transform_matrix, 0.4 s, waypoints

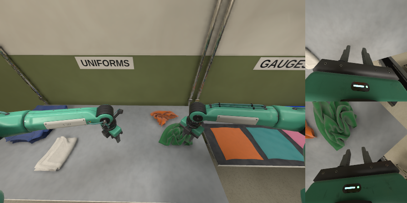R 463 -204 994, 0 0 -100, -75 -66 0, 36. L 459 217 984, 0 1 -100, -56 -83 -1, 38. Base. Head 0 40. Camera 142 -2 1536, 76 0 -65, 0 -100 0
right matrix: 0.659 -0.752 -0.002 0.463 -0.752 -0.659 0.000 -0.204 -0.001 0.001 -1.000 0.994; gripper: 0.036
left matrix: 0.831 -0.556 0.000 0.459 -0.556 -0.831 0.010 0.217 -0.006 -0.009 -1.000 0.984; gripper: 0.038
base: 0.000 0.000 0.000
head: 0.000 0.697

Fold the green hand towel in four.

right matrix: 0.659 -0.752 -0.001 0.462 -0.752 -0.659 -0.002 -0.204 0.001 0.002 -1.000 0.995
left matrix: 0.831 -0.556 0.001 0.458 -0.556 -0.831 0.009 0.217 -0.004 -0.008 -1.000 0.984
base: 0.001 -0.083 0.004
